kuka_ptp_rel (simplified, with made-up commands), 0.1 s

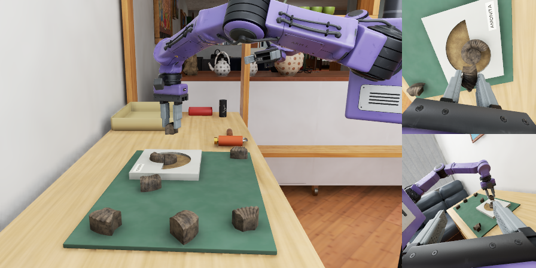R joints 139 59 26 104 47 -73 98, 487 -159 324, 1 100 -7, 98 -2 -18, 94. L joints 111 34 53 72 90 87 97, 608 255 137, 0 0 -100, 100 5 0, 31. Torso joints 698. Camera 25 1075 371, 49 -84 -26, -86 -50 0

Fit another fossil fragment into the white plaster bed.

L: PTP_REL {A1 -2.56, A2 -1.55, A3 0.23, A4 -4.34, A5 0.60, A6 -0.46, A7 -0.09}
L: GRIP(0.5)
